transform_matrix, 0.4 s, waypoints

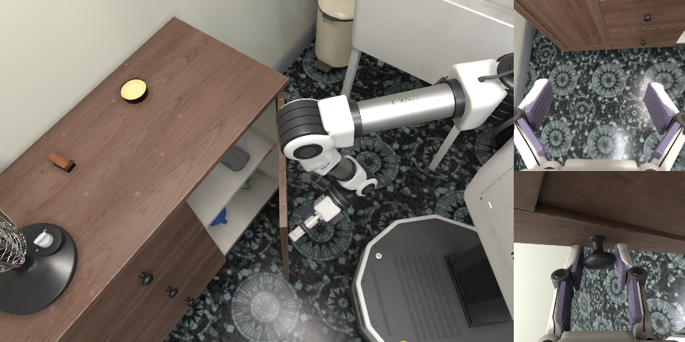R 475 -168 656, 81 38 -45, -20 -55 -81, 34. L 656 260 880, 64 -34 -68, -66 -71 -26, 96. Camera 536 122 1638, 2 -44 -90, -99 13 -8
right matrix: 0.553 -0.196 0.810 0.475 -0.745 -0.551 0.376 -0.168 0.373 -0.811 -0.451 0.656; gripper: 0.034
left matrix: 0.393 -0.657 0.643 0.656 -0.618 -0.707 -0.344 0.260 0.681 -0.262 -0.684 0.880; gripper: 0.096

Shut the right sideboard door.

right matrix: 0.366 -0.332 0.870 0.572 -0.851 -0.498 0.168 -0.187 0.377 -0.801 -0.464 0.656; gripper: 0.000
left matrix: 0.392 -0.657 0.644 0.656 -0.618 -0.706 -0.345 0.261 0.682 -0.263 -0.683 0.880
